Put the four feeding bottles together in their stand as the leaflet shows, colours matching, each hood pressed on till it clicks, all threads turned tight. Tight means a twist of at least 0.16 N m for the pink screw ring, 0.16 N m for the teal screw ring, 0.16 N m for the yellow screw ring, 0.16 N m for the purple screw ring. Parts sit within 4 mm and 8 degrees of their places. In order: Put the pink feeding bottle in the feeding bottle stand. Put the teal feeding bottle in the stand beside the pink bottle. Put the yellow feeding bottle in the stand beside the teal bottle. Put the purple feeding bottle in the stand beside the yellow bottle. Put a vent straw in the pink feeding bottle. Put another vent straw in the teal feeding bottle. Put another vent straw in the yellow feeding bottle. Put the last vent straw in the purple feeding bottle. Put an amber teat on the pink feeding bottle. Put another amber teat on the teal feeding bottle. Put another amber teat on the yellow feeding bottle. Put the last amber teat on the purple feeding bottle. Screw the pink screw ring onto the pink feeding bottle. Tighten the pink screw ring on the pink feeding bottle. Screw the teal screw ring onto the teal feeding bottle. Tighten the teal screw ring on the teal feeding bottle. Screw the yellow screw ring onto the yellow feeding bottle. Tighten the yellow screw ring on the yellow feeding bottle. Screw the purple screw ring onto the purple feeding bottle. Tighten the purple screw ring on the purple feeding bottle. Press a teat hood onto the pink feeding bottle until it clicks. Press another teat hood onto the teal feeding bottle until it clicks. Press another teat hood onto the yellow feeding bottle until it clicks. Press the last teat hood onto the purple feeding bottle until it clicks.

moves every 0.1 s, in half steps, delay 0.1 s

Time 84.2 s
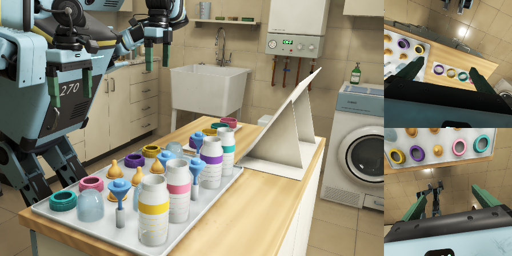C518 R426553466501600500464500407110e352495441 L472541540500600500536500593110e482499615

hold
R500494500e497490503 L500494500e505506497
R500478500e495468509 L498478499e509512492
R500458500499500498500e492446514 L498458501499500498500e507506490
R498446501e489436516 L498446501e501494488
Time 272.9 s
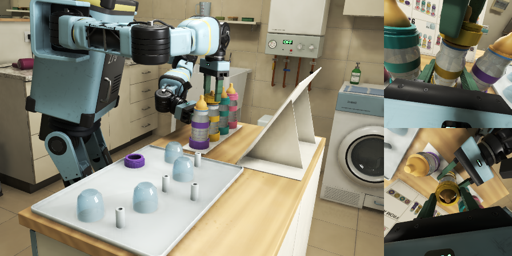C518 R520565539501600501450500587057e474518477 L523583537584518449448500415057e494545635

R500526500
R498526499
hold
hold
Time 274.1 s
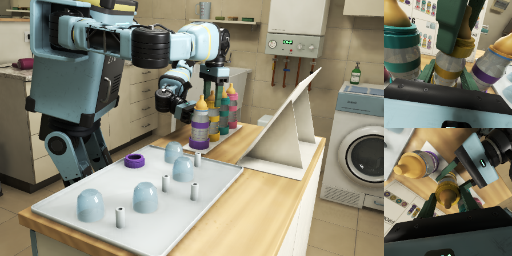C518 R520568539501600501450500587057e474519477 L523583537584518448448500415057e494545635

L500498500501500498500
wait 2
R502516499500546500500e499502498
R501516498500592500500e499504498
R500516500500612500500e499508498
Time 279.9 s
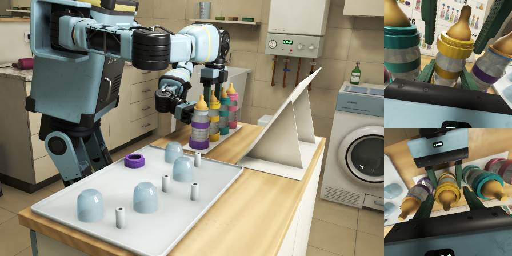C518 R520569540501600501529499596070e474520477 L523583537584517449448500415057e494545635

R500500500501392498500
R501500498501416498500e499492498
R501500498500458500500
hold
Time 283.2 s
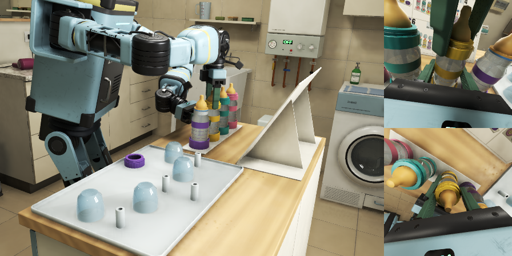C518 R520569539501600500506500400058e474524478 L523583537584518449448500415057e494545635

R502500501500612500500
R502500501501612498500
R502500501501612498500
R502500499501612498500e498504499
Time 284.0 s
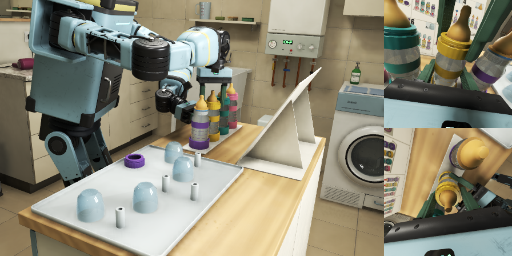C518 R520570539500600501401500489058e474527478 L523583537583517448447500415057e494545635

hold
hold
R501500502500502500514 L500500500500498500517
hold
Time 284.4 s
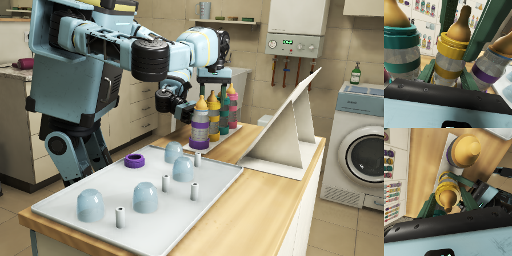C518 R520570539501600501400501491058e474527478 L523583537584517448447500415059e494545635

R500500500
hold
R500490500 L492498506
R500472500 L477496514
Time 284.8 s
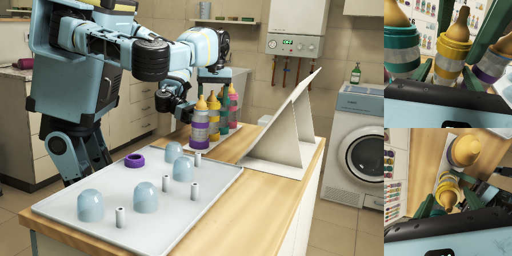C518 R520569539501600501400501492072e474526478 L523583537584517448448500415074e494545635

R495444494500496500500 L457492525
R487418486500490500500e496452484 L437488536
R470414468500478500500e482434463 L427486520
R449434446500464500500e461446443 L431490486
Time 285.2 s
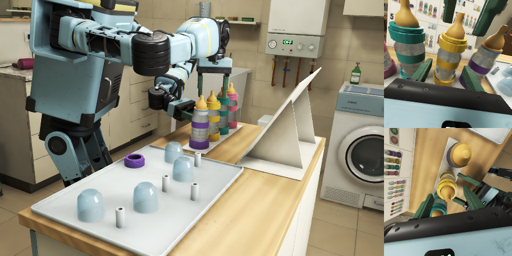C518 R518556537501600501401501486072e472517475 L512581543584517448448500415074e493547638

R434462426501452502503 L442496450
R426482418501446502500 L453500426e474514424
R424498419499446502500 L468502432
R425510422499446502500 L480500455
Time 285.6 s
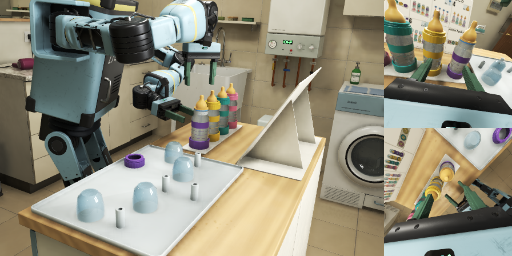C518 R502549520501600501414501448075e458514459 L500581530584517449448500415074e488550625

R425516422499444502500 L488500478
R426518420500444500500 L496500491
R426520420500446500500
R425524422499448502500 L500500500
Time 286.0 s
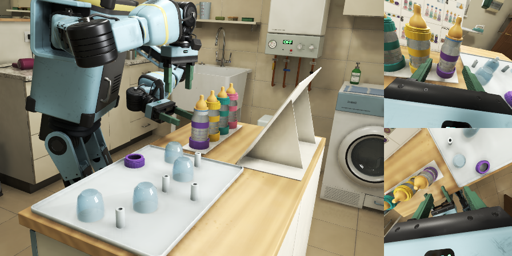C518 R488552505501600501439501421075e435515446 L498581527584517449448500415074e487551621

R428532425499448502500
R430544425499450502500
R437556431498454501500
R445570440498460499500
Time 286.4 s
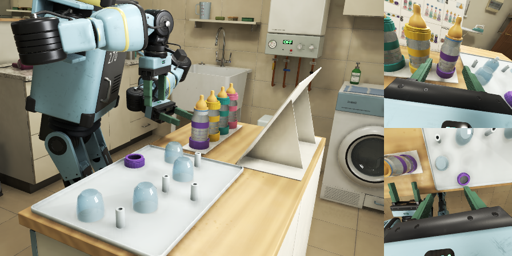C518 R472560489500600500472500404075e409513440 L498581527584517448448500415074e487551622

R457580454500468500500
R469584470500478500500
R482574482500488500500
R494550492
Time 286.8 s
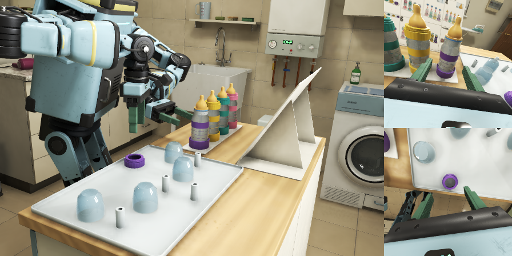C518 R464578480500600500493500400075e398512440 L498581527584517448448500415074e487551622

R499526498500498500500
R500510500
hold
hold
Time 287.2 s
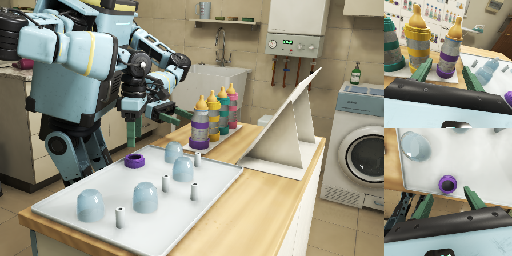C518 R464583479500600500494500400075e399512440 L498581527584517449448500415074e487551622

hold
hold
R499518502
R499538502
R499554502
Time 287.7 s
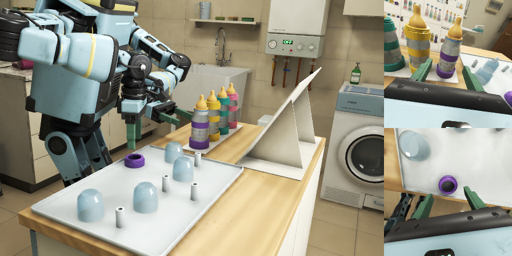C518 R463587480500600501494501400075e400513440 L498581527584517449448500415074e487551622

R498560499
R498552499
R500536500
R498518501
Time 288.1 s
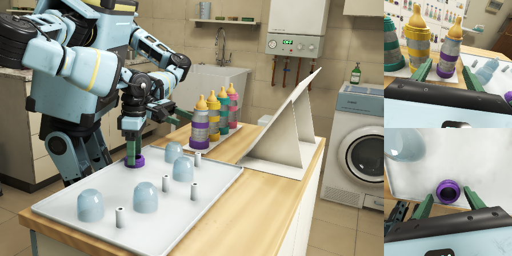C518 R463598480500600500494500400075e403516440 L498581527584517449448500415074e487551622

hold
hold
R502500501498500499460
R502500501498500499460
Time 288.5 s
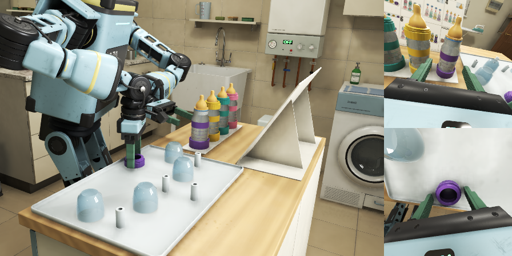C518 R463598480500600500494500400069e403516440 L498581527584517448448500415074e487551622

R500500500500500500460
R500500500502500501460
R500500500500500500490
R500500500500500500490
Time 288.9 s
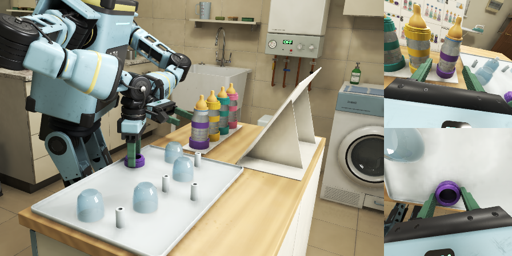C518 R463598480500600500494500400058e403516440 L498581527584517449448500415074e487551622

R500500500500500500490
hold
hold
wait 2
R500480500 L511502491
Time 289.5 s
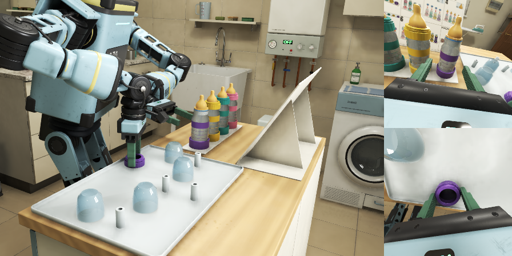C518 R463598480500600500494500400058e403516440 L498581527584517449448500415074e487551622

R502458501500496500500 L524504482
R510428507500480500500 L535504475
R519410514500462500500 L541506473
R532404526499436502500 L546508472
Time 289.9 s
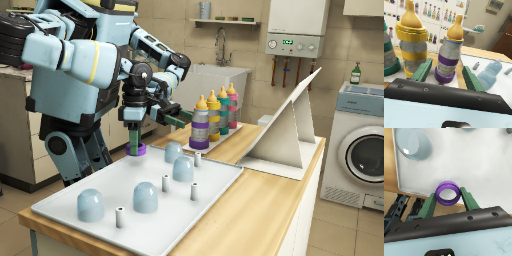C518 R465584481501600500509500400058e402513440 L505582522584517449448500415074e486550619

R542412535501414502500 L543510475
R547426539501402502500 L533508480
R546440541502398501500e571506506 L522504488
R546452541500398500500 L510502493
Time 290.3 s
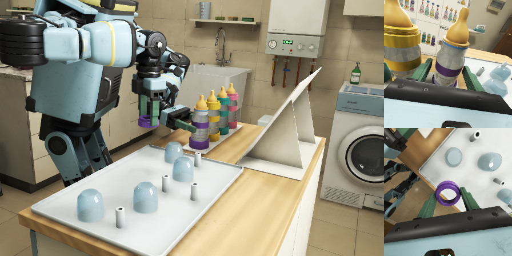C518 R474568489500600501571500429058e414516441 L512583518584517449448500415074e486550617

R546456541500398500500 L502500499500500500460
R546464541500398500500 L500500500500500500460
R549468539500396500500 L500500500500500500460
R546472541500396500500 L500500500500500500460
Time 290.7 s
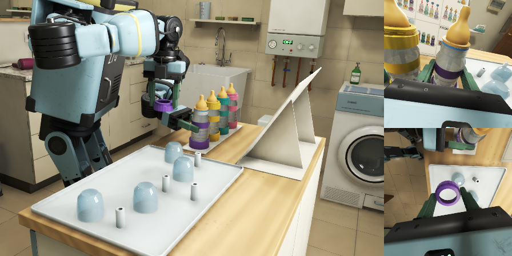C518 R484559498500600500600500499058e430517444 L513583517584517449448500415057e485550617

R546474541502396501500e567496526 L500500500500500500490
R546474541502398501500e563492527 L499500502500500500490
R546476541500398500500e564494531 L500500500500500500490
R546478541501396498500 L500500500
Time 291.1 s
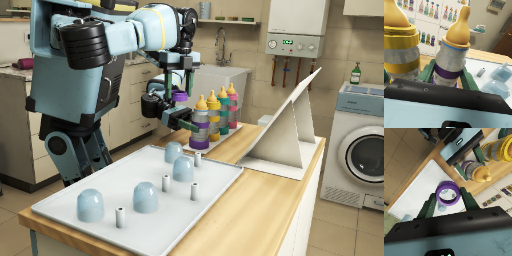C518 R494553506500600500572500569058e445516450 L513583518584517449448500415057e486550617

R547480539500396500500
R545482538502396501500
R544486540502398501500e548484535
R543492538501404498500e541474531
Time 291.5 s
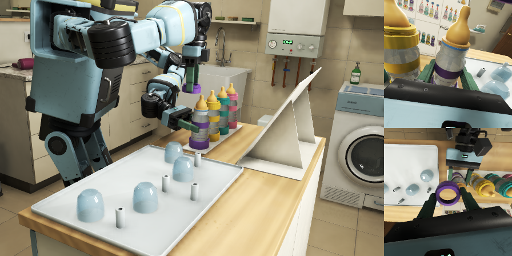C518 R504550515499600500503500600058e457515458 L513583518584517449448500415057e486550617

R539498532501416498500e533484529
R525510522500442500500
R513516512500466500500
R505514504500486500500
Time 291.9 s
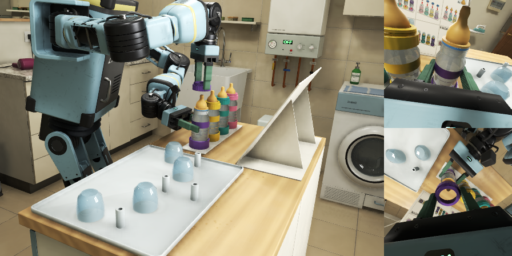C518 R510551520500600499458500591058e462514463 L513583518584517449448500415057e485550617

R502504501
hold
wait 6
R498518499502500499500
R496538499
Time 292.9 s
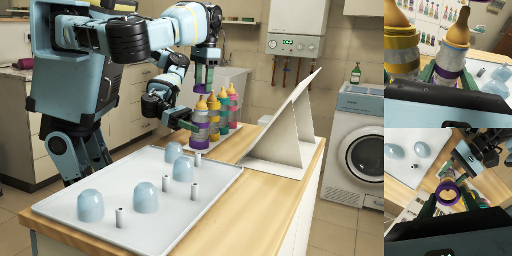C518 R511552520500600500457500590058e462515462 L513583518584517449448500415057e485549617

R497554497
R498560499
R500552500
R500538500
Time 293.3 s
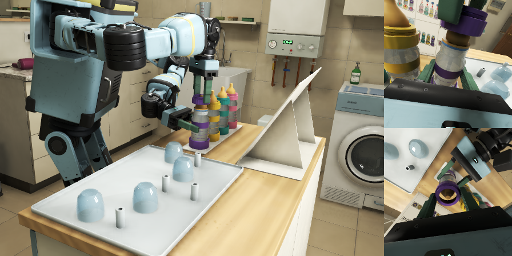C518 R510564520500600501457500590058e460520462 L513583518584517449448500415057e485550617

R500528500
R498524499
R498514499
hold
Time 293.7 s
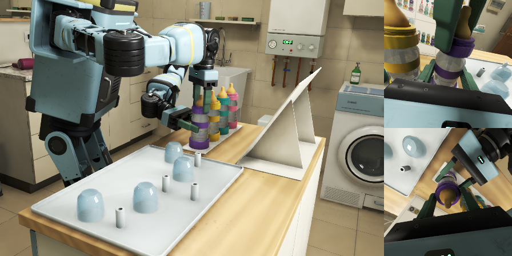C518 R510568520501600501457500590058e460522461 L513583518584517449448500415057e485549617

hold
R498512499499546502500
R498512499499592502500e500502500
R498512499499610502500e500502500
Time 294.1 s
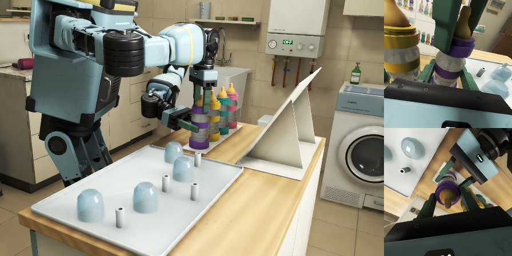C518 R510568520501600501479500598058e460522461 L513583518584517449448500415057e485550617

R498512499499612502500e500506500
R498512499499614502500e500508500
R498512499499612502500e500508500
R498512499501612502500e500508500
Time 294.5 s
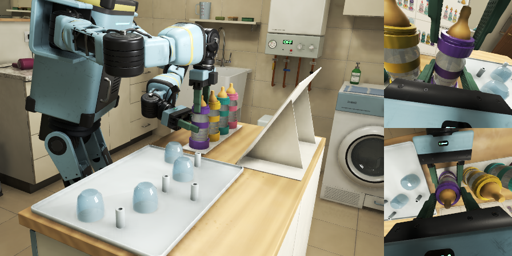C518 R510568520501600501558499581058e460522461 L513583518584517449448499415057e486550617

R498512499501614502500e499508502
R498512501499614502500e499508502
R498512501499612502500
R499510502501612502500
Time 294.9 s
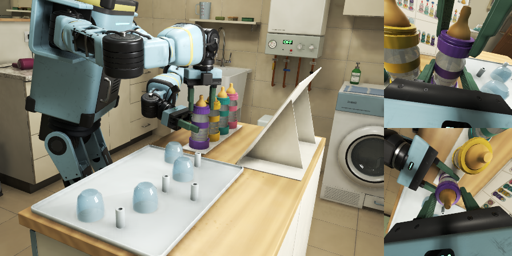C518 R510568520501600500599499512058e460523461 L513583518584517449448499415057e486550617

R500510500501614502500
R499510502501614502500
R499510502501614502500e502504501
R499510502501614502500e502502501
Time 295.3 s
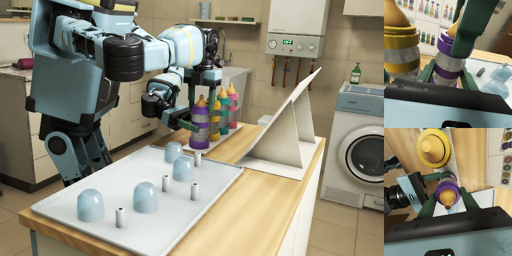C518 R510568520501600500575499434058e460524462 L513583518584518449448499415057e486550617

R499510502501612502500e499506502
R500510500501612502500e499508502
R500510500501614502500
R500510500501614502500
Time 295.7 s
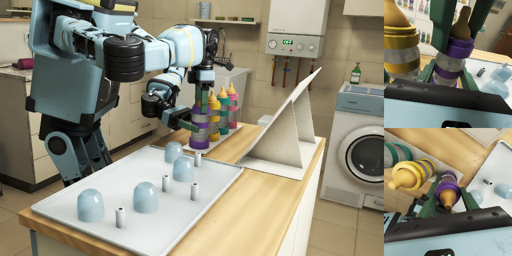C518 R510568520501600500501500400058e460525462 L513583518584518449448500415057e486550617

R500510500502614501500
R500508500500614500500
R500508500500612500500e499504502
R500508500500612500500e498502499
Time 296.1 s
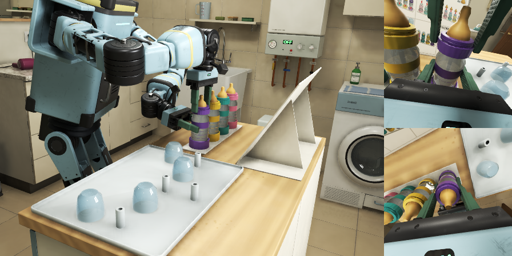C518 R510568520501600500426501432058e460527462 L513583518584517449448500415057e486550617

R501508498500606500500e498506499
R501508498500568500500e498506499
hold
L502500501500500500500
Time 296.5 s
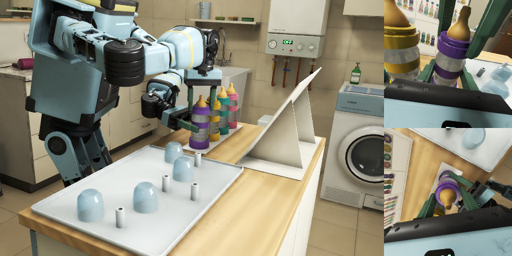C518 R510568520501600501401501486058e460527462 L513583518584517448448500415057e486550617

hold
R500508500500502500512
hold
hold
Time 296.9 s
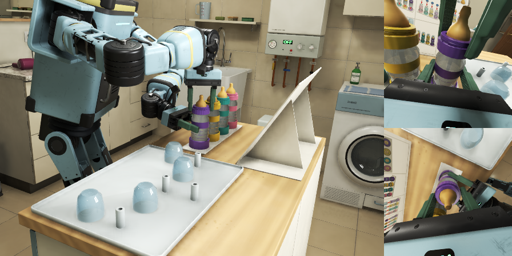C518 R510569520500600501401500487070e460528462 L513583518584517448448500415057e486550617

hold
R500500500500492500500 L498500499
R500500500500454500500
R500500500500414500500
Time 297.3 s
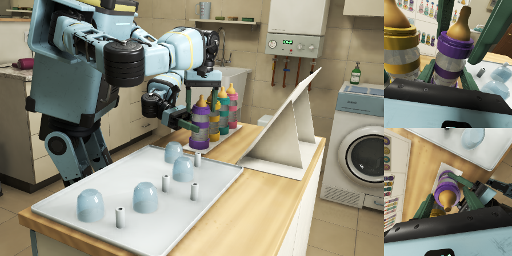C518 R510569520501600501404501473070e460527462 L513583518584517449448500415057e486550617

R500500500500396500500
R500502500500392500500
R500502500500392500500
R500500500500390500500e501490498
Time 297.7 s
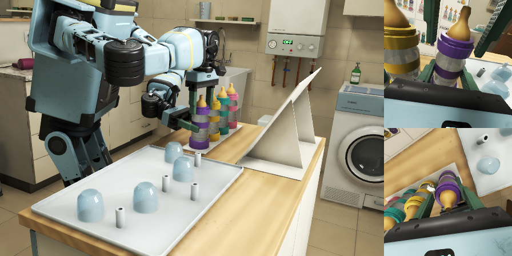C518 R510569520501600500452501412070e460527462 L513583518584517449448500415057e486550617

R500500500500392500500
R500500500500392500500
R498502499500392500500
R500500500500390500500
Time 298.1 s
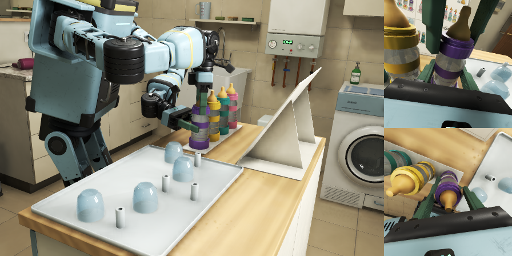C518 R510569520501600501531500405070e460526462 L513583518584517449448500415057e486550617

R500500500500390500500e502490501
R500500500500392500500
R500500500500392500500
R500502500500392500500
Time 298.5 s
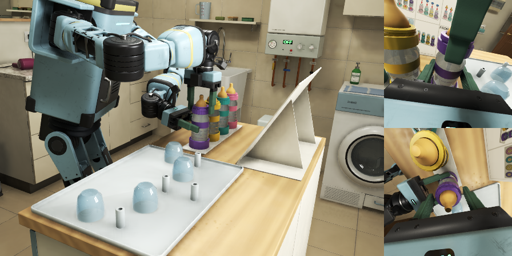C518 R510569520501600501591500458070e460524462 L513583518584517448448500415057e486550617

R500500500500392500500
R500500500500390500500
R500500500500390500500e501490498
R500500500500392500500
